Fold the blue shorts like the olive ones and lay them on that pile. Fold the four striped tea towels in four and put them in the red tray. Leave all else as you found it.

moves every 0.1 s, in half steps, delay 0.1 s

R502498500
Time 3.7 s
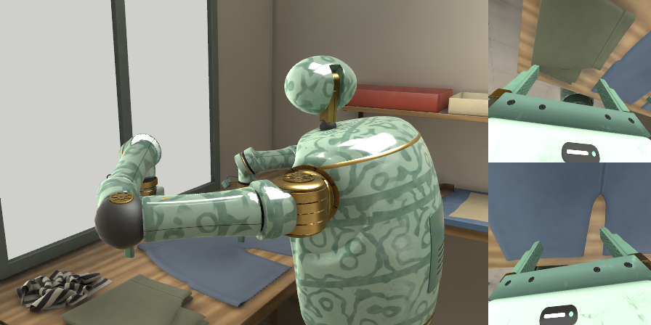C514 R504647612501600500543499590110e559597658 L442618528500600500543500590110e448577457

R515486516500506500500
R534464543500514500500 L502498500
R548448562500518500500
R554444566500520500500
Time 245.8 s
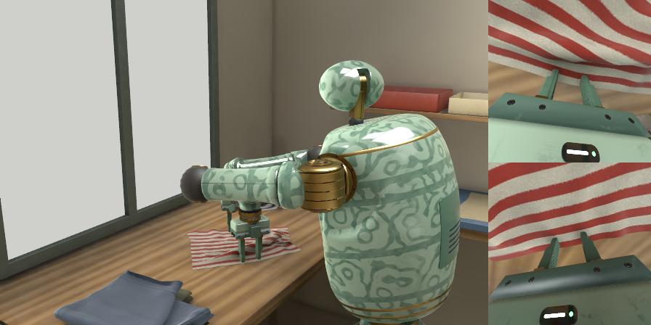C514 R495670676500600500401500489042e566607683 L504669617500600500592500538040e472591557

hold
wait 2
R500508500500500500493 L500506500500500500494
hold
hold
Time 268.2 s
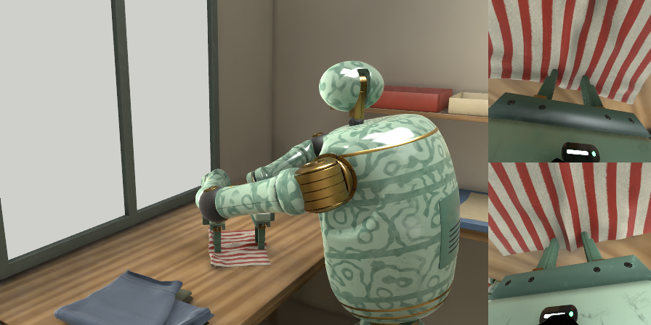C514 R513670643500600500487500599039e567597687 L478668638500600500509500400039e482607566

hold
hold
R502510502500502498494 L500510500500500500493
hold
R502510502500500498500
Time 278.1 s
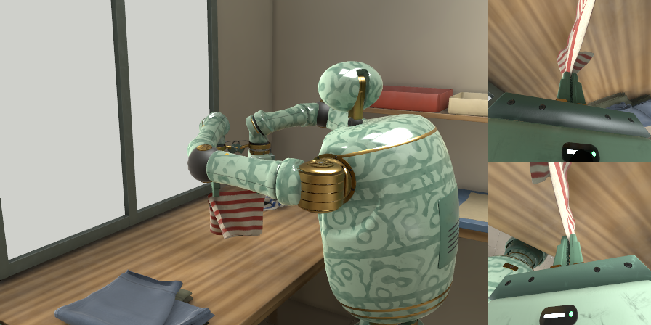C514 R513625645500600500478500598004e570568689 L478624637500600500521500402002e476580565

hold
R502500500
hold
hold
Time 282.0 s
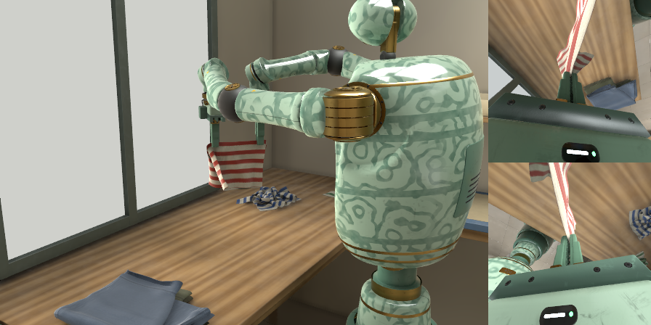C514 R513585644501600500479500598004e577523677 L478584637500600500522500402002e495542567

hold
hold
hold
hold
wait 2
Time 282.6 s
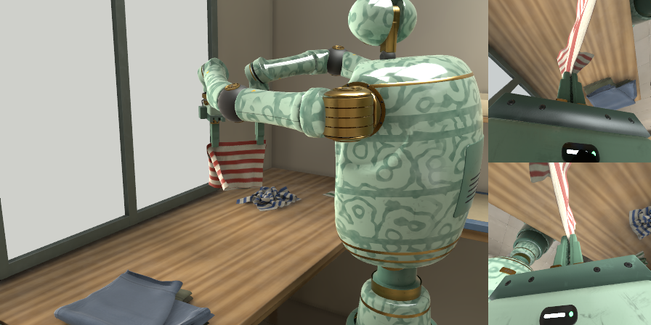C514 R513585645501600500479500598004e577523677 L478584637500600500522500402002e496542567

hold
hold
R508472490504492502500 L509468484504494502500
R513444480508486504500 L519440465508488504500
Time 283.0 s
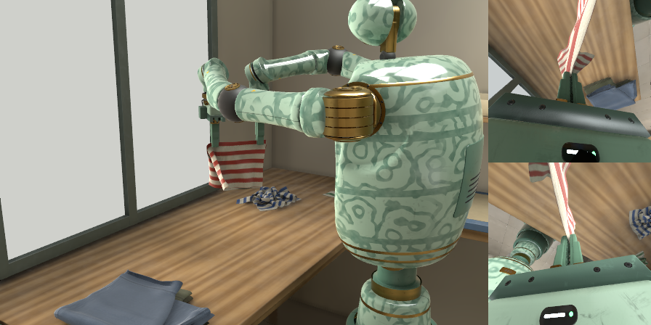C514 R513585645501600500479500598004e577523677 L478584637500600500522500402002e496542567

R517428471510486506500 L522428453510486504500
R517428469510486504500 L524430451510484504500
R517430473510484504500 L524430455510484504500
R515432475510484504500 L525430457510486502500
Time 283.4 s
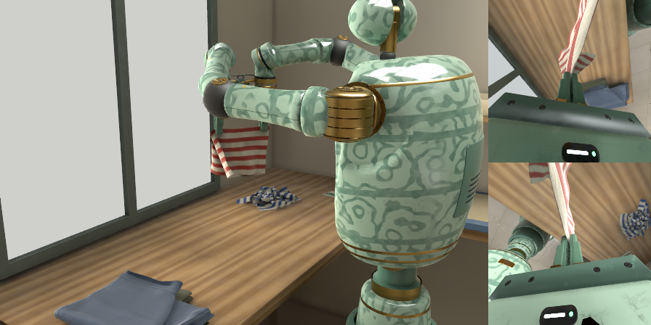C514 R516572640497600507469493595004e578514675 L482571629496600507531508405002e486537555

R515430473512484504500 L524428455510486502500
R515428473512484504500 L524428455508484504500
R515428473510486506500 L524428455508484504500
R517430473510486506500 L525428457510484504500
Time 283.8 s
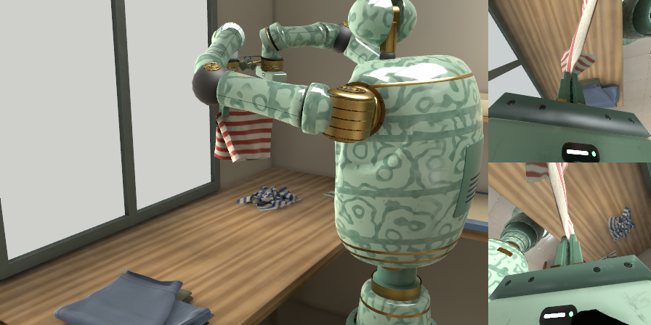C514 R518558634492599514459484590004e580504670 L487556620492599514541516410002e482527544

R515430473510484504500 L523428457510484504500
R515430473510484504500 L522428455510484504500
R515430473510486504500 L522426455510484504500
R515434475510486504500 L523432459510486504500
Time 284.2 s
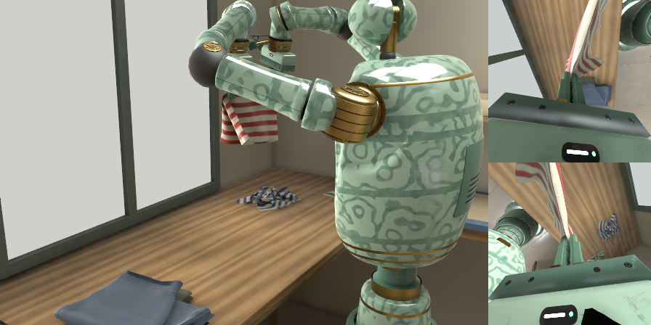C514 R521543629487597520450476583004e583494665 L491541611487597521550525417002e481516535

R509458484 L513458474
L504486490
R498500502502500500500 L498498500500498500500
hold
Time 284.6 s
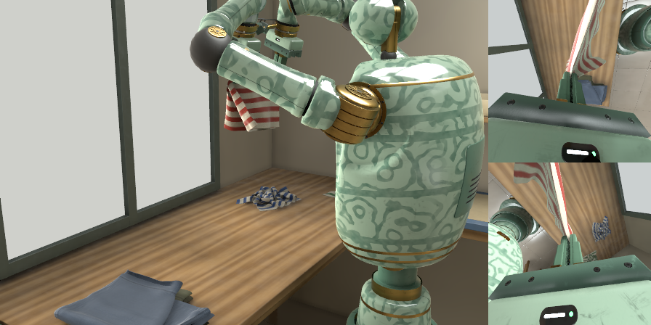C514 R524534625484596523445472579004e585488661 L495532605484596524555529421002e483509528

hold
hold
hold
B500499498
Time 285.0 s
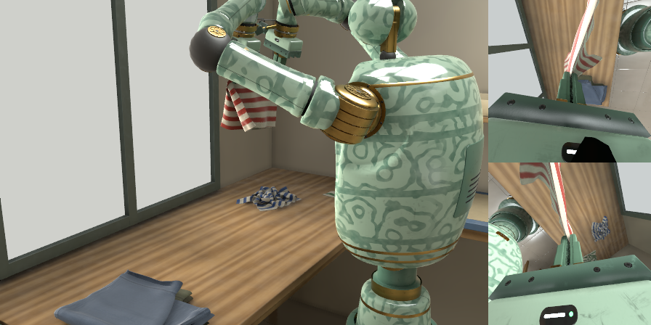C514 R523534625484596524445471579004e585488661 L494532605483596524555529422002e483508528

B502495489
B505488473
B507481456
B509475443
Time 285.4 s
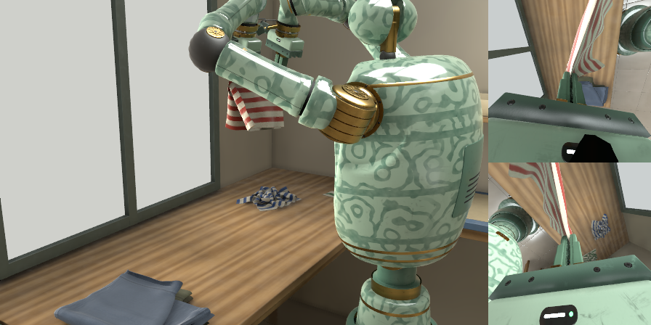C514 R526534629485596525448471580004e589488663 L496532610485595525552530420002e482509535

L504500506 B510470435
B510468431
B510469431
B509472437
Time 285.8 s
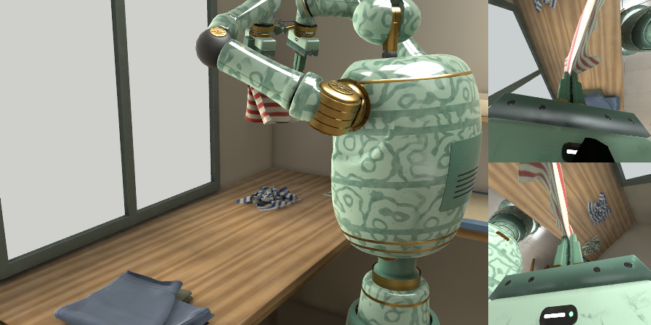C514 R545534654490596527464471589004e613488675 L512533641489596527537529412002e484509568

B508477448
B506483462
B504490477
B502495489
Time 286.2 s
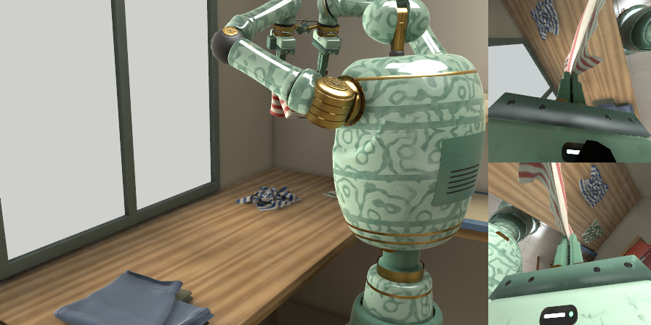C514 R564534672494596528478471593004e635488682 L530532664493596528523529407002e491508596

B505495486
B510490471
B515484453
B519479440
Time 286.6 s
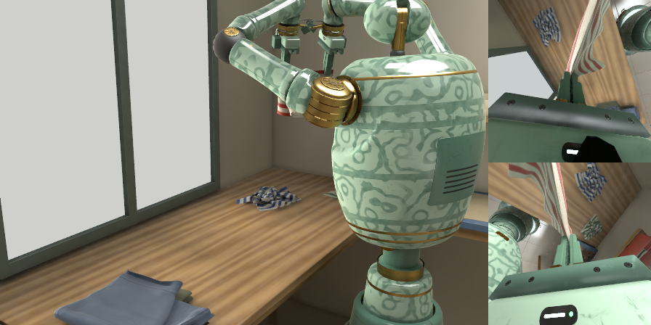C514 R570534676496596529483470594004e641488683 L535532670496595530518530406002e493509606

L506500504498500502500 B521476433
B522475430
B521476433
B519478439
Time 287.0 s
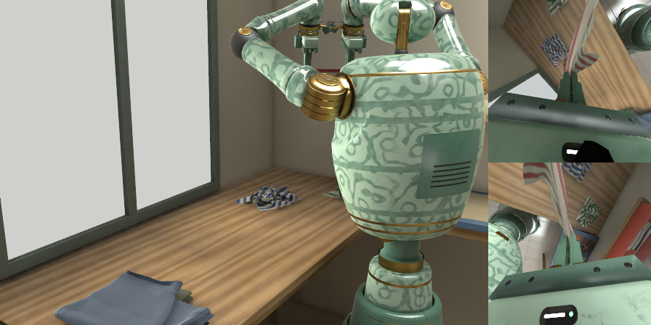C514 R593534696501596529501471596004e664488688 L558533696500596529499529404002e504508640

B516482450
B511487464
B505494482
B503498492
